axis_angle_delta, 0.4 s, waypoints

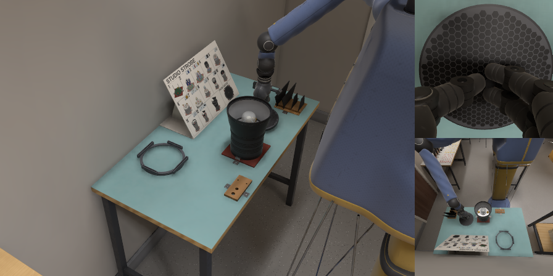R 616 -556 812, 1 0 -100, 0 100 0, 0, tips 0 -10 176, 15 10 178, -15 10 178. Base. Camera -36 996 2070, 40 -65 -65, -85 -52 0

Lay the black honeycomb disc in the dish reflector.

position: -0.1 0.1 15.7; rotation: 0.03 0.99 -0.16 0.1; gripper: 0.1; thumb: 0.0 0.5 -0.2; index: 0.0 -0.2 -0.1; middle: 0.0 -0.3 -0.1
base: 0.0 0.0 0.0
